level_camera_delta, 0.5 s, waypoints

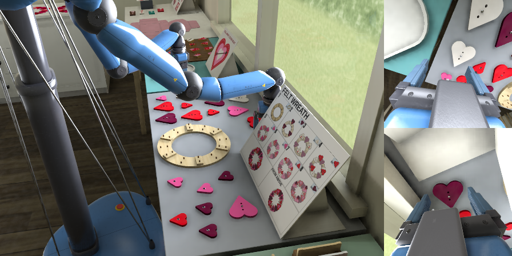R 266 752 1158, -1 100 0, -100 -1 5, 94. L -87 700 1598, 0 100 0, 41 0 -91, 94. Base. Camera 795, -2 53 85, 100 4 0

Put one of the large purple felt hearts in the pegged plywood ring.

R499529498501499500500 L500500500 B500500500
